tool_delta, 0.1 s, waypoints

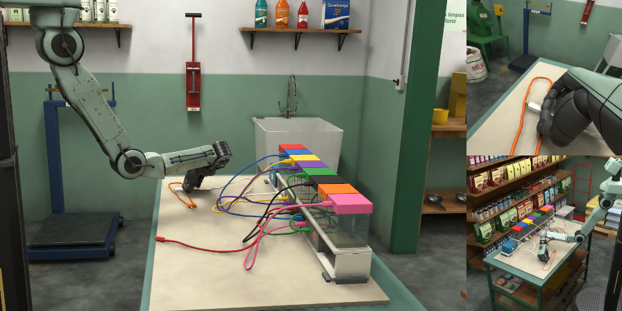R -180 580 1735, -46 89 -2, -15 -5 99, 0, tips 22 48 128, 26 62 128, 8 53 81, -13 50 72. Base. Camera 595, 0 24 97, 100 -2 0

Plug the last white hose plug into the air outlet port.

R499499505500500500500t502510495i501493497m500499501r500500499 B500500500
